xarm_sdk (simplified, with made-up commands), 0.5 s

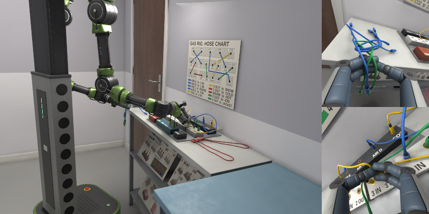R 419 -569 920, 77 -31 -56, -60 -64 -48, 0, tips 0 -8 128, 12 3 132, -12 3 128. L 414 -53 890, 77 -49 -41, -46 -87 19, 0, tips 0 3 129, 12 -2 131, -12 -3 130. Base. Camera -721 -1387 1334, 72 65 -24, 68 -73 3
right.set_servo_cartesian([418.6, -569.1, 920.4, -139.0, -42.6, -73.8])
right.set_gripper_position(0)
right.move_thumb(0.0, -7.6, 128.5)
right.move_index(11.5, 3.0, 132.0)
right.move_middle(-11.5, 3.1, 127.6)
left.set_servo_cartesian([413.7, -53.5, 890.5, 155.2, -63.5, -5.4])
left.set_gripper_position(0)
left.move_thumb(0.0, 3.5, 129.0)
left.move_index(11.5, -2.1, 130.7)
left.move_middle(-11.5, -2.6, 130.4)
base.move(0.0, 0.0, 0.0)

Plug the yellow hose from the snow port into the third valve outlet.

right.set_servo_cartesian([418.5, -569.5, 922.1, -138.9, -42.4, -73.8])
right.set_gripper_position(3)
right.move_thumb(0.0, -2.8, 125.5)
right.move_index(11.5, -4.5, 127.1)
right.move_middle(-11.5, 3.3, 127.9)
left.set_servo_cartesian([413.7, -53.9, 890.5, 155.4, -63.4, -5.5])
left.move_thumb(0.0, -2.7, 124.9)
left.move_index(11.5, 3.3, 127.3)
left.move_middle(-11.5, 2.7, 127.9)
